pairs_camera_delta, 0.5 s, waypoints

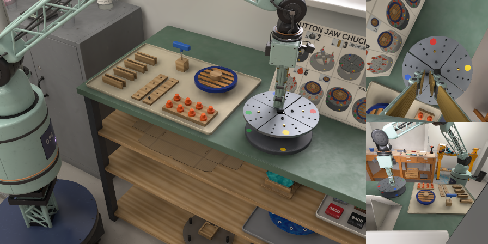R 327 -76 1541, 3 79 62, -30 60 -74, 16. Base. Camera 1025, -4 -78 -62

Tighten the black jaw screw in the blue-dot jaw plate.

position x=+0 y=+0 z=+0 grip=-16 | base forward=+0 left=+0 turn_left=+0.0
